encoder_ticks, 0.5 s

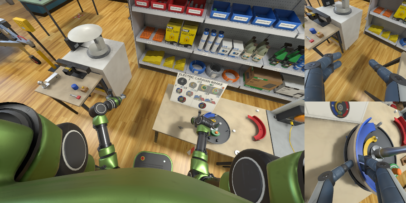R joints 14 -12 97 14 -64 76, 457 -357 896, 28 -54 -79, -30 -83 47, 5, tips 0 -12 144, 12 11 146, -12 10 146. L joints 25 -18 127 47 -70 66, 497 320 1109, 72 26 -64, 34 -94 0, 65, tips 0 42 145, 12 -41 146, -12 -41 147. Torso joints 802. Base. Camera 98 8 1791, 49 6 -87, 12 -99 0
2210,1917,3154,2206,1316,2918,5,0,-12,144,12,11,146,-12,10,146,2331,1842,3498,2583,1248,2795,65,0,42,145,12,-41,146,-12,-41,147,802,0,0,2048

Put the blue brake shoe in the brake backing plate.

2214,1902,3217,2215,1283,2922,17,0,-19,144,12,17,146,-12,17,146,2090,1924,3407,2311,1333,3048,29,0,24,144,12,-25,146,-12,-24,146,802,0,0,2048
